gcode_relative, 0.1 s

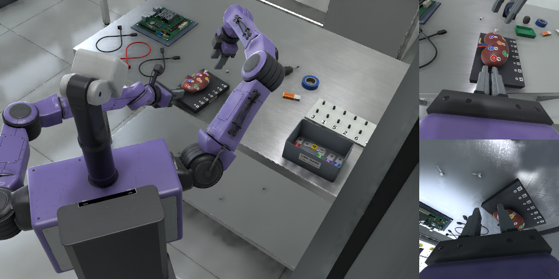R 567 -468 889, 23 21 -95, -97 7 -22, 38. L 499 -306 840, 41 -77 -50, -88 -47 0, 8. Camera -596 -8 1913, 61 -24 -76, -32 -95 4

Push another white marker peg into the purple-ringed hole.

T1 G91 G1 X0.6 Y-2.4 Z-1.3 A-2.7 B-1.2 C2.5 S38.0
T2 G91 G1 X0.0 Y0.0 Z0.0 A0.0 B0.0 C0.0 S9.2
